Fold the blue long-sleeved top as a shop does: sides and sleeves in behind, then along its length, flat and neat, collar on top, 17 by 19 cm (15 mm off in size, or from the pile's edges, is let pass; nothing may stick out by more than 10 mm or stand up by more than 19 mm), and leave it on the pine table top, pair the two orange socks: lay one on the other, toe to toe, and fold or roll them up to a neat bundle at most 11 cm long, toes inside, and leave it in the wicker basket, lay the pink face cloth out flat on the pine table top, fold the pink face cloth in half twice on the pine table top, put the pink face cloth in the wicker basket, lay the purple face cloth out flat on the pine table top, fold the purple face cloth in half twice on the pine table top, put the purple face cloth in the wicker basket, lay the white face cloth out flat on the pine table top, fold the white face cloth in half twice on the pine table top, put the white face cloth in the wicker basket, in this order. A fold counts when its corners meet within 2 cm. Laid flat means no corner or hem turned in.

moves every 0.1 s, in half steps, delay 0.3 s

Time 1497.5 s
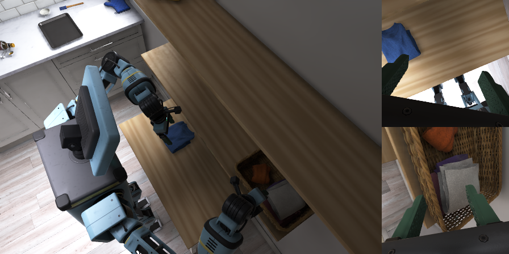C559 R553734313555577534566436540061e484737247 L467745389528596498495499400100e409701454

R453512497496500505500 L453564534498476511500
R452518498496500505510 L454566536497476512500
R450520499496498505500 L454564536495476511500
R447522499496498505510 L453564537495476511504
R446526500498500507500 L453562537497476510500e473524534
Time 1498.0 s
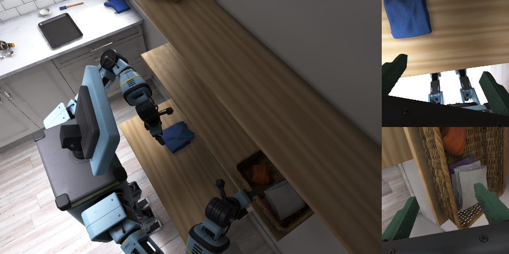C559 R541735311556576534565435539080e477738240 L454763399516599503520499402104e404707463

R445530503498500507510 L453564537497474510500e472524533
R445532503496500505500 L454564539498474511500
R448530503498500504500 L457560536497478510500
R467520502 L473538524498486507500
hold
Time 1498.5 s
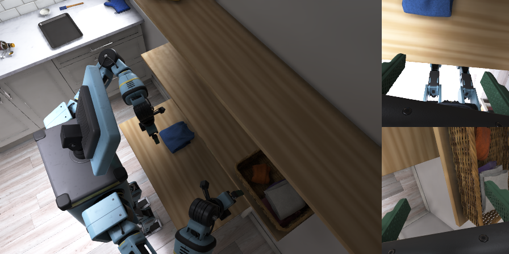C559 R527742312552579532568439542110e472739235 L441781409505600501543499410108e397715473

hold
hold
hold
hold
R498498501
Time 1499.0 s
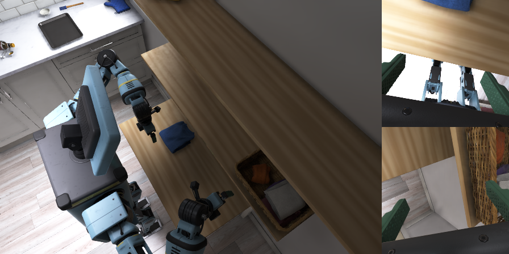C559 R519746312551581531569441542110e468740232 L435790414500600500553500415108e393720478

hold
L500500500
hold
hold
hold
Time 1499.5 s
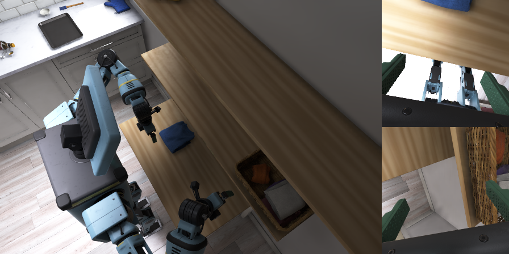C559 R519746312550581531569441542110e468740232 L435790414500600500553500415108e393720478

hold
hold
hold
hold
hold
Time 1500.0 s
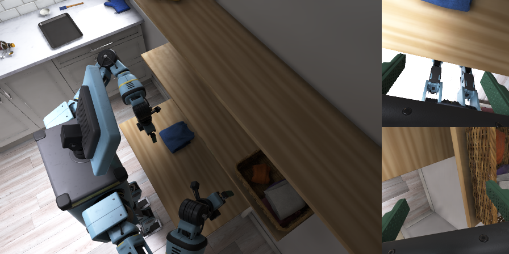C559 R519746312550581531569441542110e468740232 L435790414500600500553500415108e393720478

done
